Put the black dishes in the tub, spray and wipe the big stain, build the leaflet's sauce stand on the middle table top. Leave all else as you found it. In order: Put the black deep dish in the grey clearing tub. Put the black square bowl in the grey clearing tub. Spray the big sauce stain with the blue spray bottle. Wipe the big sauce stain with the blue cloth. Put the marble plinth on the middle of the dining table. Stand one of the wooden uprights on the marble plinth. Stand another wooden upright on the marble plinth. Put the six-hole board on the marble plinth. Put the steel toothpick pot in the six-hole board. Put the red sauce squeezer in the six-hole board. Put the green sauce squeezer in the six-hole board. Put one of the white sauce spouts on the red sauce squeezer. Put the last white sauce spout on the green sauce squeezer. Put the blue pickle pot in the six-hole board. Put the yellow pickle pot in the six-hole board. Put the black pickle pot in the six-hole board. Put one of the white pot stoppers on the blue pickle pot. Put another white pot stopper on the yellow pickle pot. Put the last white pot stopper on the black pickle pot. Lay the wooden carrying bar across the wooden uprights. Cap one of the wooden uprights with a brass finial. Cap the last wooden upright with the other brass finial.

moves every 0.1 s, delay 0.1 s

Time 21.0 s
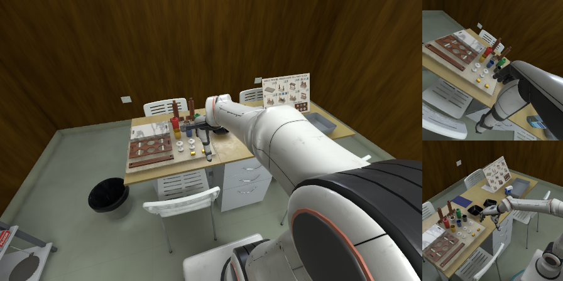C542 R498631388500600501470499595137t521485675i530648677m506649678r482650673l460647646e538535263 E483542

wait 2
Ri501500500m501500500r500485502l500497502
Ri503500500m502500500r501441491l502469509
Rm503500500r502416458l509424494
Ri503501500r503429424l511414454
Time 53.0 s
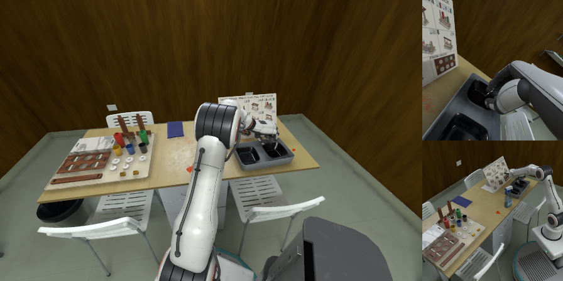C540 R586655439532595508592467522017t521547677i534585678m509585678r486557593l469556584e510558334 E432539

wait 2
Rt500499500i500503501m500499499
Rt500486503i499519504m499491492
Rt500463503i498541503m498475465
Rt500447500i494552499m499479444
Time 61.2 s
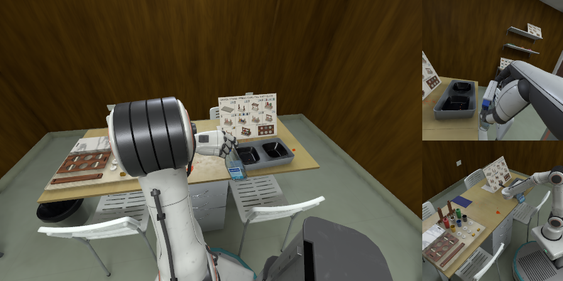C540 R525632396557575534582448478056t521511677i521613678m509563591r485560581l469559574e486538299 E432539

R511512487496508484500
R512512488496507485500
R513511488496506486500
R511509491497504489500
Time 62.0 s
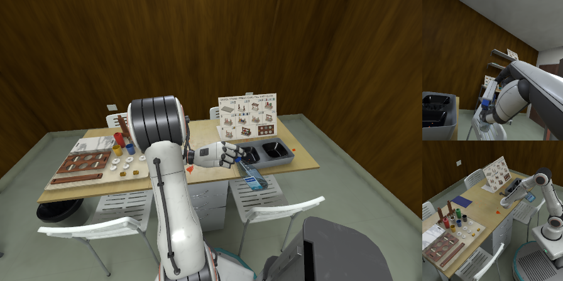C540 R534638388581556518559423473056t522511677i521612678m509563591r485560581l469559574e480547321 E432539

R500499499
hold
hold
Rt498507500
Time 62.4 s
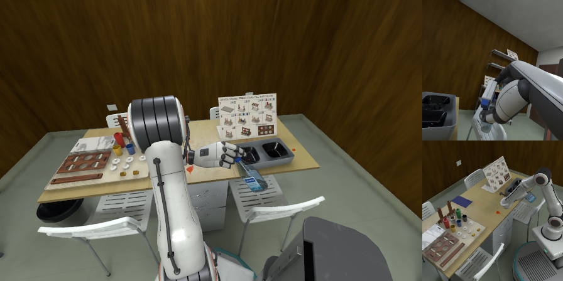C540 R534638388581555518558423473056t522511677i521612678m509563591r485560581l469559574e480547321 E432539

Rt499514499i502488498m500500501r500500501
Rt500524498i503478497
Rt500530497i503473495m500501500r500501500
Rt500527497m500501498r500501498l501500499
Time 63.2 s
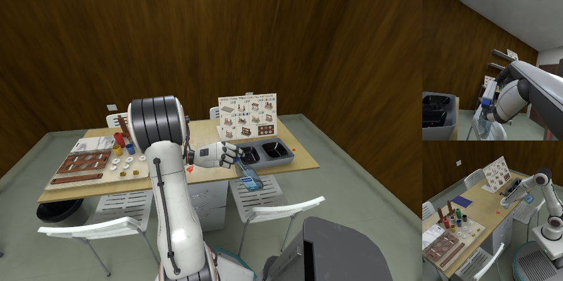C540 R534638388581555518558423473045t520518677i522604677m509564590r486561580l469559573e480547321 E432539

R491490508501497505500t502520498i502483497
R486485513503495510500t502518498i501486498
R483483516504494513500t502516498i501488498
R482484517504493515500t501515499i501489499
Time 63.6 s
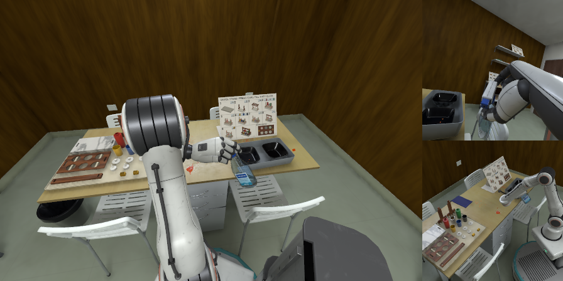C540 R529634393574563524568431474045t521518677i521604678m509564590r486561580l469560572e481544315 E432539

R484486516503492515500t500513499
R487489514504492515500i501490498
R489492513504493515500t500512499
R491494513504492516500i501490498
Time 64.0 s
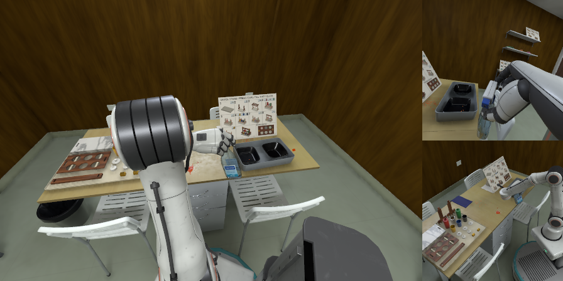C540 R522630400554576535584450479046t521518676i521605678m509564590r486561580l469560572e485539303 E432539

R494495514504492516500i501490499
R496496513504492515500t501511499
R497497513504493515500i501490499
R497502511503494513500
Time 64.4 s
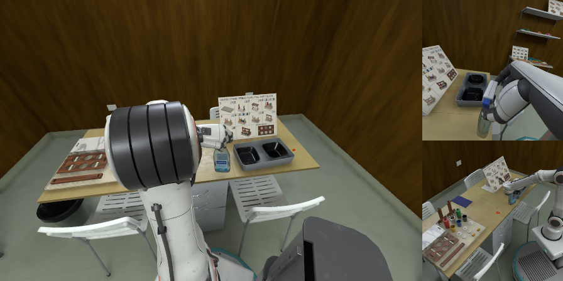C540 R518629408531584545595472487047t521517676i521606678m509564590r486561580l469560572e489537293 E432539

R498509507502495508500
R500514503502497504500
R500514500501499502500
R500510499
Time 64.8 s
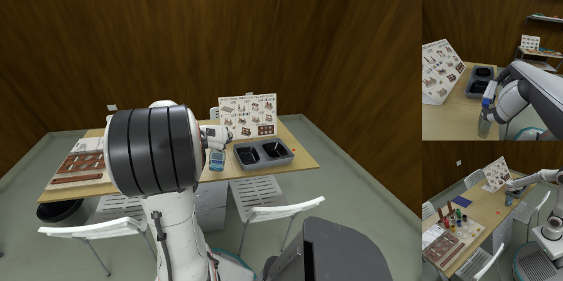C540 R516634411518585549598483492047t521517676i521606678m509564590r486561580l469560572e490536290 E432539

hold
hold
hold
Rt501506500i501495500
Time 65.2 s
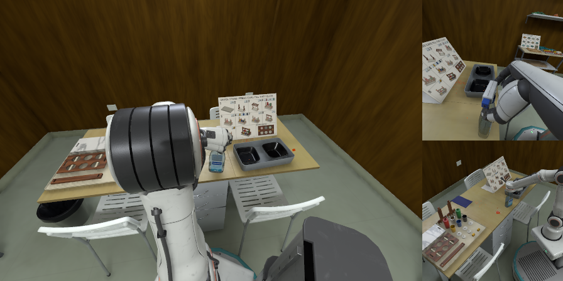C540 R516636411518585549598483492047t521517676i521606678m509564590r486561580l469560572e490536291 E432539

R500500500t499500500i500499500
Rt500499500i500501500
R500499499
Rt501503500i500498500
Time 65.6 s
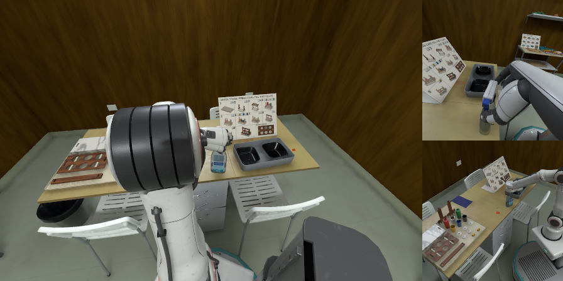C540 R517636411518585549598483492057t520510676i521612678m509564590r486561580l469560572e490536291 E432539

Rt501502500i500499500
Rt501498500i500508500m500499506r500499502l501498504
Rt502493500i501515499m500499508r500497509l500498504
Rt502490500i502519499m500500508r500499507l501497508
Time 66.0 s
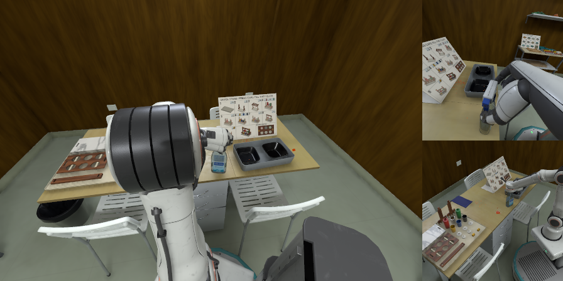C540 R517636411518585549598483492060t520509676i520616678m509563593r486560581l469558574e490536291 E432539

Ri501509500m500500508r500499504l500499505
Rt500499500i500501500m500499507r500500503l500500504
Rt499504500m500499506l500500502
R499495497t499505500r500500503l500500502
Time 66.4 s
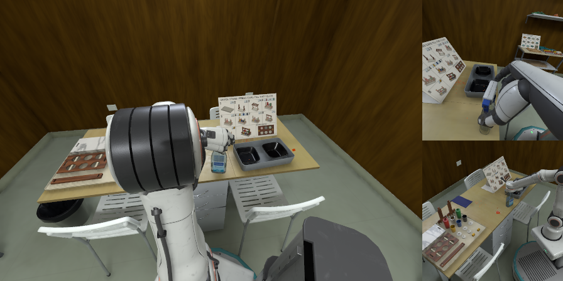C540 R517636411518585549598483492073t522501676i522628678m509562603r486558588l469557580e490536291 E432539

R497487492r500500503l501500502
R495479488r500500503l501500502
R495475486r500499502
R495478487r500499502l500499501
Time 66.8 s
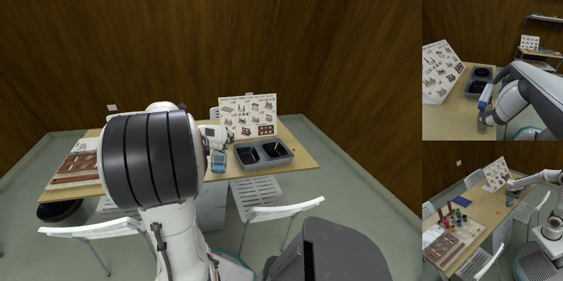C540 R515630407518585549598483492069t521505676i521627678m509562605r486558592l470557583e491536286 E432539

R496483491l500499501
R498489495
R499495498
R499499499
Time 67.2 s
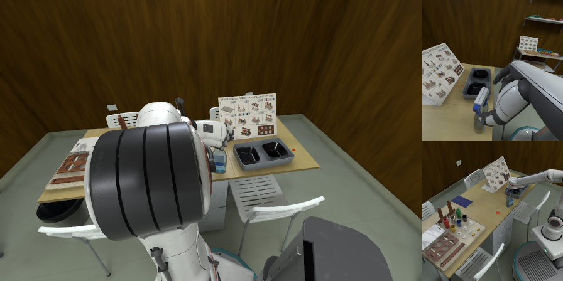C540 R514623404518585549598483492069t521505676i521628678m509562605r486557594l469556584e493535279 E432539

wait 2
Ri500501500m500500501
Rt500495501i502507501m499501517r500498507l501499502
Rt500488501i505511501m498516546r499501534l502495519
Rt500483499i507512500m497558566r495537570l499513554
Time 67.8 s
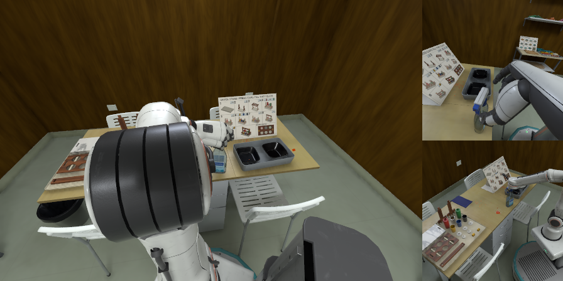C540 R514623404518585549598483492071t521504677i522630678m508561609r486557595l470555585e493535279 E432539

Rt500485498i506514498m498575553r495580570l491558566
Rm499561524r497581541l488588542
Rm500536503r501557508l492572509
Rm500516499r501525498l499536492
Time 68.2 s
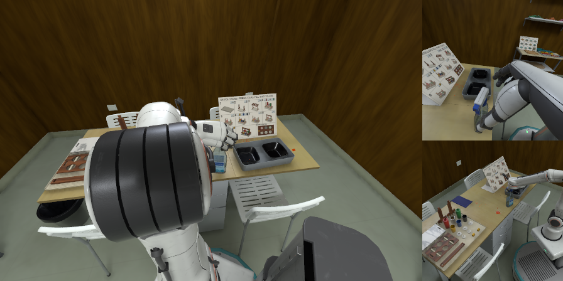C540 R514623404518585549598483492134t521485675i529647677m506633679r481625675l462607656e493535279 E432539

Rm500509500l500514493
hold
R496494504499498500500t500505501i500490501m500492500r500494499l499494503
R489485512497493500500t500511502i500484502m500488500r500488500l500489505
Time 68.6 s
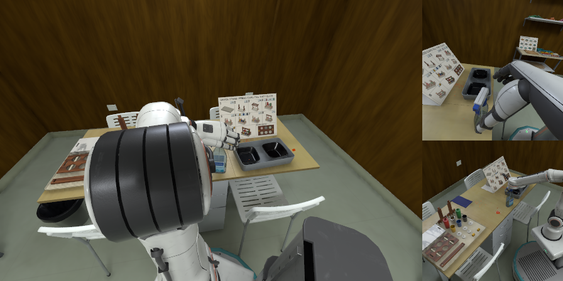C540 R514623404518585549598483492137t521484675i529649677m505649678r482650673l461642648e493535279 E432539

R481479520495489500500t500515501i500485501m500488500r500489500l500489505
R475477527494486500500t500513500i500488500m500489500r500489500l501490504
R471483532493484499500t500510500i500490500m500488500r500489500l500491502
R470494536493483499500t500510500i501489500m500488500r500489500l500489501
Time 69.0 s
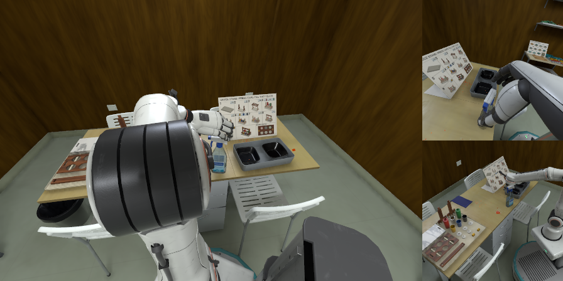C540 R506615412511589545598483508112t521500677i529630678m506635678r482637673l461630654e492535281 E432539

R470506538493483499500t500512500i501489500m500488500r500488500l500488500
R471515538494483499500t500510500i500489500m500488500r500488500l500489500
R471523538494484499500t500510500i500489500m500488500r500488500l500489500
R473529537495485499500t500510500i500488500m500488500r500488500l500489500
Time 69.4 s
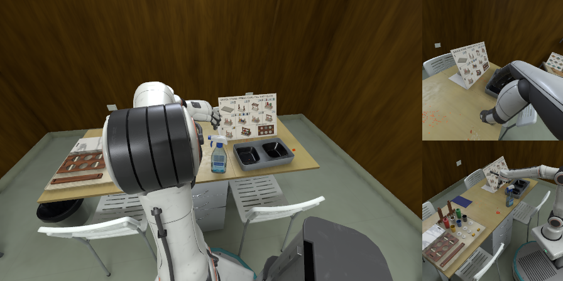C540 R492617428503593536592483535084t521513677i530616678m506619678r482621673l461614655e489537293 E432539

R475531535496486499500t500510500i500488500m500488500r500488500l500496500
R476533534496487499500t500510500i500494500m500488500r500488500l500496500
R477535534495487499500t500510500i500494500m500495500r500495500
R478537535495487499500t500504500i500499500m500499500r500494500
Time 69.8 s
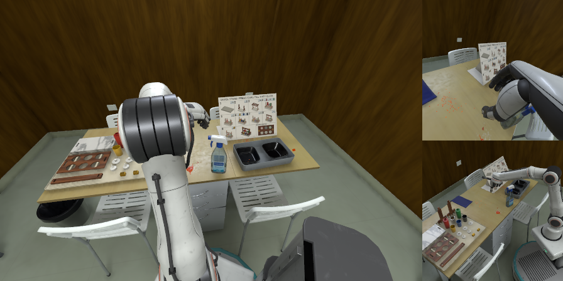C540 R480630443499596527583485555058t521525677i530603678m506604678r482606673l461605655e484542310 E432539

R479536534496487499500t500502499i500495499m500499499
R479536534496487499500t500501500i500499500m500497500r500498500
R480535534496486499500i500499500m500499500r500499500
R480535535496486499500t501505500i500498500
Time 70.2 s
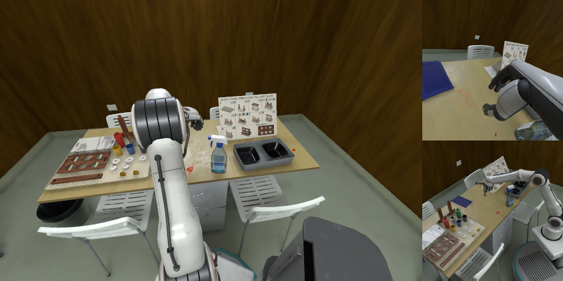C540 R470647458497598517569489571049t521530676i530599678m506601677r482600673l461603655e479551327 E432539

R480534537496485498500t500502500i500499500m500499500
R480532538496484498500t500503500i500499500
R481528537495484499500t500501500i500501500
R483524536495485499500i500501500
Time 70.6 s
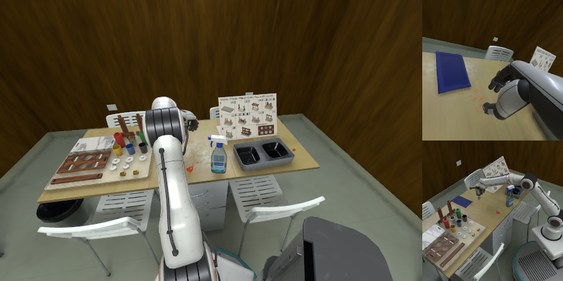C540 R461662474498600508551494586045t521533677i530598678m506600678r482600673l461603655e475567343 E432539

R486519530497487499500
R489513522499490499500
R494506513500494500500
hold
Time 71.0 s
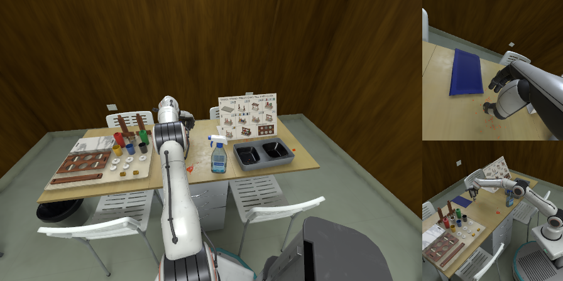C540 R454671487500600500532500595044t522534677i530599678m506599678r482600673l461603655e473586355 E432539

R501500500
hold
hold
hold
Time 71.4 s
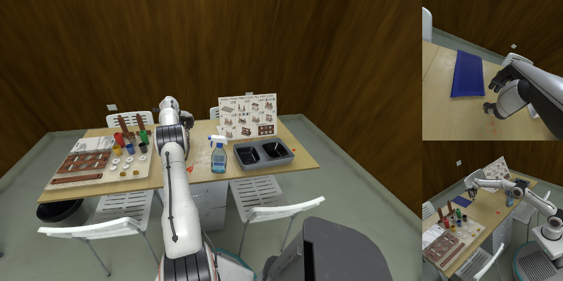C540 R453672488500600500531500595044t522534677i530599678m506599678r482600673l461603655e473588356 E432539

hold
R501497499
hold
R501498499
hold
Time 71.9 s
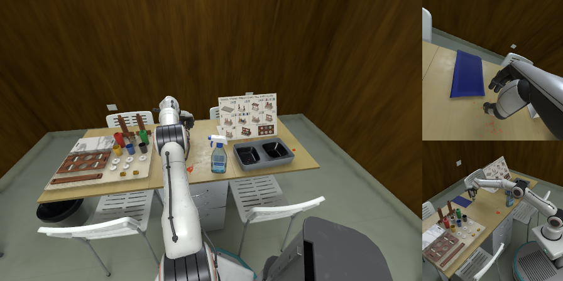C540 R454671488500600500531500595044t522534677i530599678m506599678r482600673l461603655e474587356 E432539

hold
B504498500
B515494500
B530488500
B541483500
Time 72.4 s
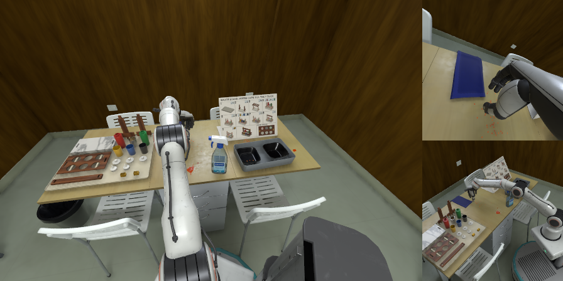C540 R453671488499600501531500595044t522534677i530599678m506599678r482600673l461603655e473587357 E432539

B542482500
B536485500
B525490500
hold
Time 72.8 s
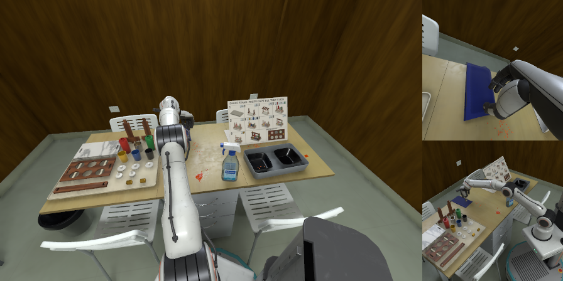C540 R454672488500600500531500595044t522534677i530599678m506599678r482600673l461603655e474588356 E432539

hold
R501499499i500499500r500499500 B500500500
R498508504500498500500t500503500l500498500
R495519508500496500500t500507499i500497500m500498500
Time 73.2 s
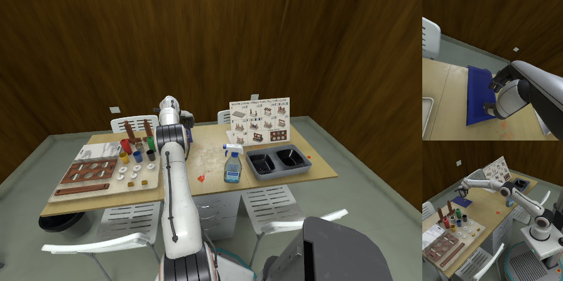C540 R454671489500600501531500595044t522534677i530599678m506599678r482600673l461603655e473587357 E432539

R498522507t500501500i499500500m500499500l500499500
R500518504501498500500t500498500i500501500
R500516501
R500512500
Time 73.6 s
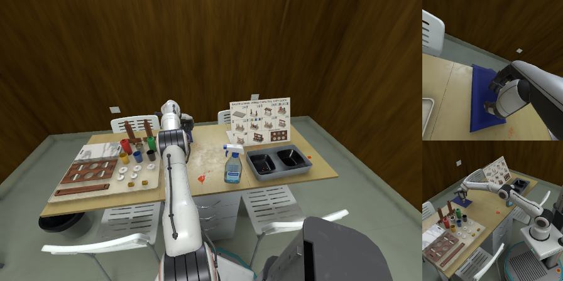C540 R453680491500600500527500596040t522537676i529598678m506598678r482599673l461602655e473595359 E432539

R500506499
hold
hold
hold
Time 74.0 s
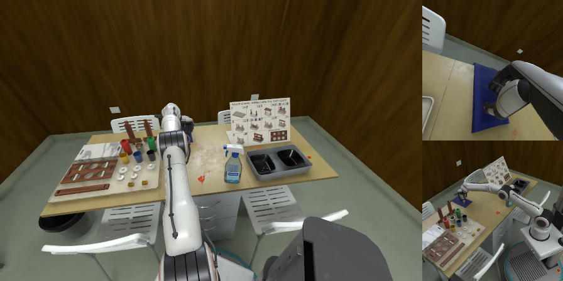C540 R452683492500600501526499596042t521535676i530598678m506598678r482599673l461602655e473596360 E432539

hold
hold
Rm500501501
hold
Rt500500501
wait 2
Rt500499500m500502500
hold
Rt500507499i500496500m500495500r500495500l500495500
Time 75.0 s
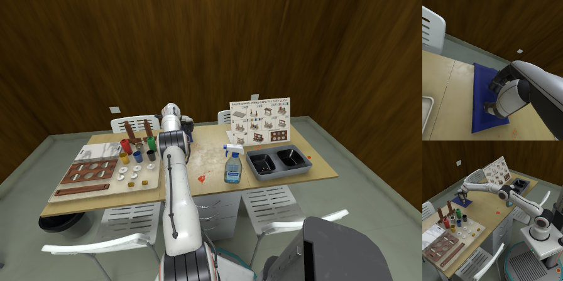C540 R452682492500600501526499596042t521535677i530598678m506598678r482599673l461602655e473596360 E432539

Rt500506500m500495500
Ri500495500m500495500r500495500l500495500
Rt500504500i500495500m500495500r500495500l500494500
Rt500505500m500495500r500495500l500494500
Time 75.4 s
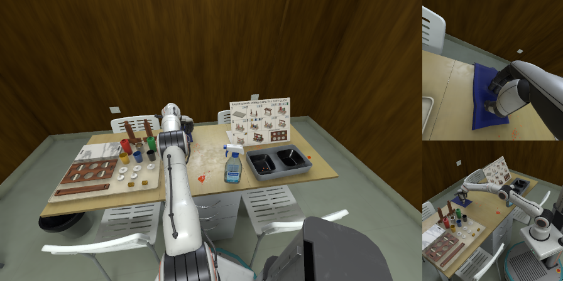C540 R452683492500600501526499596033t521540677i530594678m506594678r482594673l461597655e473596360 E432539

Ri500495500m500495500r500495500l500494500
Rt500505500i500495500m500495500r500495500l500494500
Rt500505500i500495500m500495500r500495500l500494500
Rt500505500i500495500m500495500r500495500l500494500
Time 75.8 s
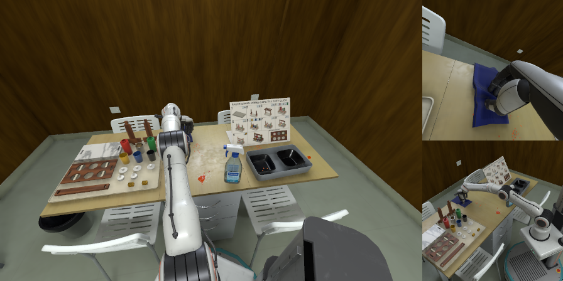C540 R452683492500600501526499596022t521545677i530588678m506588678r482588673l460589655e473596360 E432539

Rt500505500i500495500m500495500r500495500l501494500
Rt500506500i500495500m500495500r500495500l501494500
Rt500506500i500495500m500495500r500494500l500494500
Rt500506499i500495500m500495500r500494500l500494500
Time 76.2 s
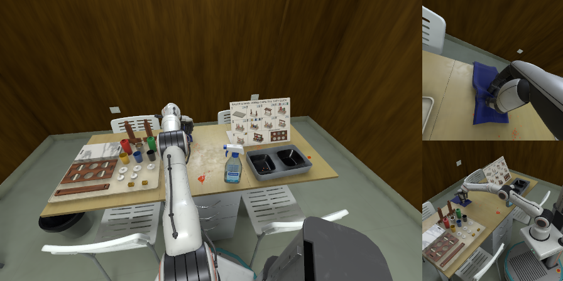C540 R452682492500600501526499596011t521550677i530582678m506581678r482582673l461582655e473596360 E432539

Rt500507499i500494500m500495500r500494500l500494500
Rt500508499i500493500m500495500r500494500l500495500
R501503498t500503499i500493499m500494499r500494500
Ri500497499m500493499
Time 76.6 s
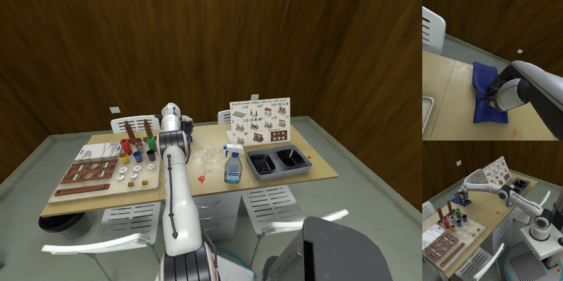C540 R452682492500600501526499596004t521552678i530578679m506577679r482574673l461574656e473596360 E432539

Rm500493499
Rt501510498i500494499m500498499
Rt502520494i499489496m500497497
Rt503529490i499485494m501495496
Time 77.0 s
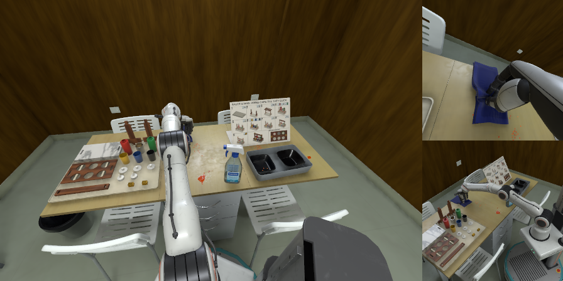C540 R453682492500600501526499596004t521550678i530576679m505574679r482570673l461573655e473596360 E432539

Rt503532488i498484493m501492496
R503501494t503530489
R508496487
R515494477499500499500
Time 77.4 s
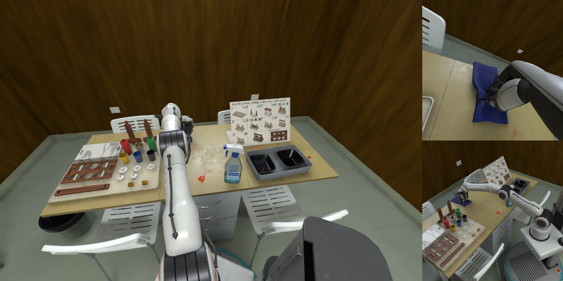C540 R453682491500600501526499596001t521553677i530576679m506575678r482570673l461573655e473595359 E432539

R521495467499500498500
R525497461499500498500
R527498457499500497500
R529499455498500497500
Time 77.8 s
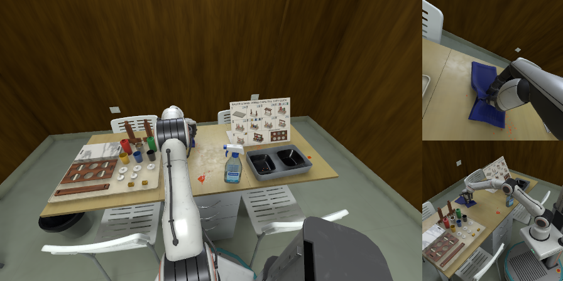C540 R462681478502600501526499597001t521554677i530576679m506575678r482570673l461573655e477577351 E432539

R530499454498501497500
R530498455498501497500
R529499454498500497500
R530499455498500497500
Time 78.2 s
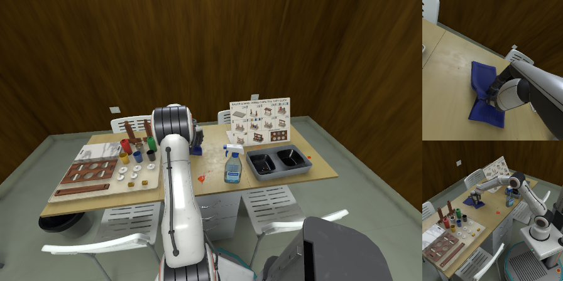C540 R474681459506600500527499596001t520554677i530576679m506575678r482570673l461573655e482562340 E432539

R530500455497500496500
R530500455
R530500455498500497500
R529500455498501496500
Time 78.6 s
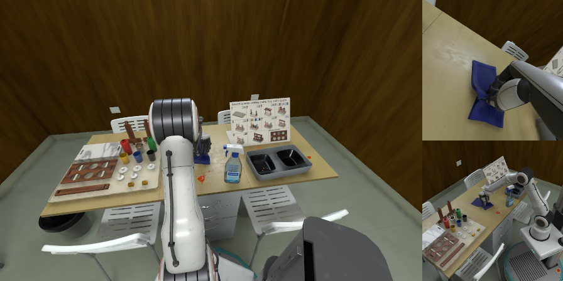C540 R488681440510599498526499597001t520554677i530576679m506575678r482570673l461573655e487551328 E432539

R528501458498501496500
R526503461498500497500
R520504471
R512504481499500498500
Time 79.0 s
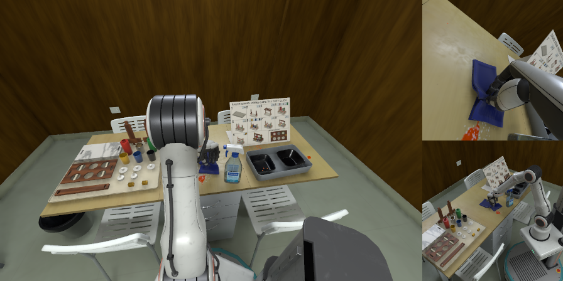C540 R500682421515599497526499596001t520554677i530576679m506575678r482570673l461573655e491544317 E432539

R506503491
hold
R500501499
hold
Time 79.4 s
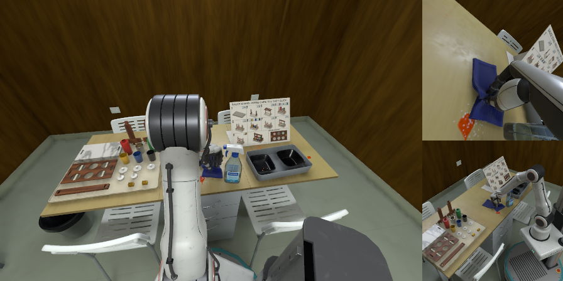C540 R504682416516599497526499597001t520554677i530576679m506575678r482570673l461573655e492543315 E432539

hold
hold
hold
hold
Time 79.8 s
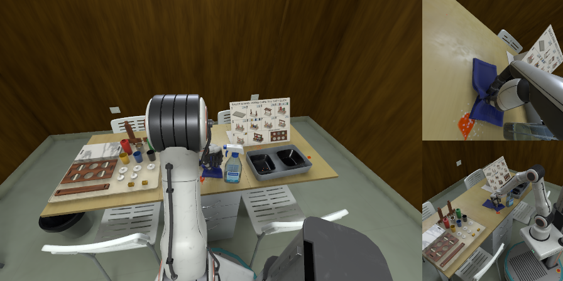C540 R504682416516599496526499597001t520554677i530576679m506575678r482570673l461573655e492543315 E432539

hold
hold
hold
hold
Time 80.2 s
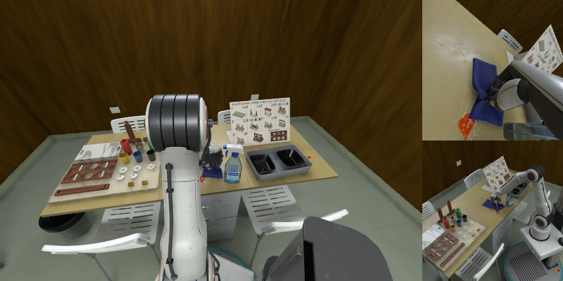C540 R504682416516599496526499597001t520554677i530576679m506575678r482570673l461573655e492543315 E432539

R500501498
R504501488
R507501477
R505500472
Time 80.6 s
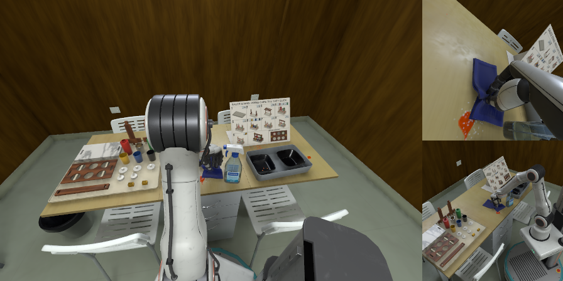C540 R504682414516599496526499597001t520554677i530576679m506575678r482570673l461573655e492543313 E432539

R501501475
R496501494
R493501516
R495501528
